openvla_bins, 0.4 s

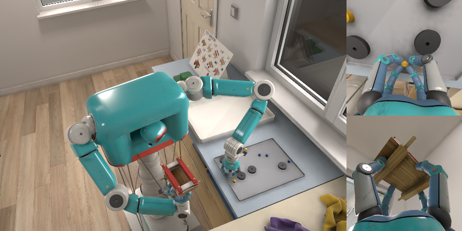R 26 256 1046, -7 -73 -68, 48 57 -67, 93, tips 0 -53 123, 39 0 123, 0 53 123, -41 0 124. L 295 301 1393, 7 73 68, 97 10 -21, 13, tips 0 14 120, 13 0 120, 0 -13 120, -14 0 120. Base. Camera 1203, -6 -73 -68

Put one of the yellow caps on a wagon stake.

128 128 128 128 128 128 159 128 128 128 128 128 128 128 128 128 128 128 128 128 128 128 128 128 128 44 128 124 129 124 128 129 128 131 129 132 128 129 128 128 128
